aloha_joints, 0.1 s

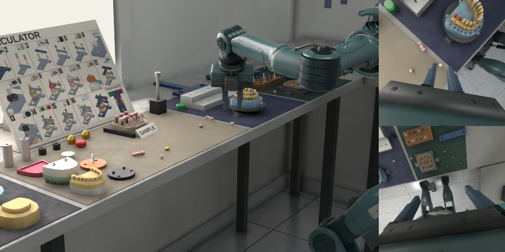R joints 143 39 -103 109 -44 97 -111, 325 -136 291, 0 0 -100, 0 -100 0, 110. L joints 120 95 -116 115 -77 79 -41, 371 389 61, 17 -31 -94, -87 -49 1, 26. Torso joints 272. Base. Camera -544 1789 553, 57 -76 -31, -80 -61 0
[2.092, 1.649, -2.026, 1.999, -1.342, 1.374, -0.709, 0.23, 2.497, 0.672, -1.790, 1.905, -0.776, 1.700, -1.934, 1.00, 0.272, 0.000, 0.000, 0.000]

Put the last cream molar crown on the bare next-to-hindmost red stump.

[2.071, 1.656, -2.037, 2.001, -1.363, 1.348, -0.718, 0.29, 2.497, 0.672, -1.790, 1.906, -0.776, 1.700, -1.934, 1.00, 0.272, 0.000, 0.000, 0.000]
